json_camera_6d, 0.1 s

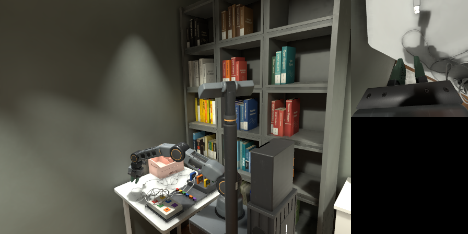R -284 443 1396, -15 94 30, 96 22 -20, 22. Base. Camera 762, -6 -98 -18
{"arm": {"position": [-0.284, 0.443, 1.396], "rotation": [0.253, -0.254, 0.934, 0.956, 0.216, -0.200], "gripper": 0.022}, "base": [0.000, 0.000, 0.000]}

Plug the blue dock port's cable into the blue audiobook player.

{"arm": {"position": [-0.281, 0.437, 1.393], "rotation": [0.238, -0.244, 0.940, 0.963, 0.184, -0.196], "gripper": 0.022}, "base": [0.000, 0.000, 0.000]}
